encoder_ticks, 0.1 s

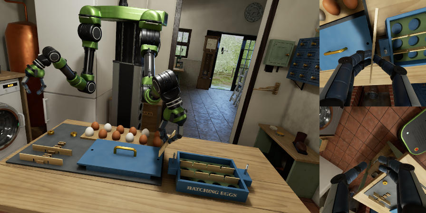R joints 5 1 137 -21 -93 -161, 468 -303 180, 12 -8 -99, -82 56 -14, 25, tips 0 -22 145, 12 20 146, -12 20 146. L joints 28 33 86 -29 -100 -135, 566 527 152, -6 -11 -99, 10 99 -12, 0, tips 0 8 145, 12 -8 146, -12 -8 146. Torso joints 599. Base. Camera 1198 645 501, -92 -25 -32, -30 95 12
2103,2055,3602,1804,992,222,25,0,-22,145,12,20,146,-12,20,146,2368,2427,3027,1724,915,512,0,0,8,145,12,-8,146,-12,-8,146,599,0,0,2048

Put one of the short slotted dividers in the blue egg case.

2103,2055,3602,1803,992,221,25,0,-22,145,12,21,146,-12,21,146,2433,2482,2914,1708,948,572,0,0,-8,137,12,3,141,-12,4,141,599,0,0,2048
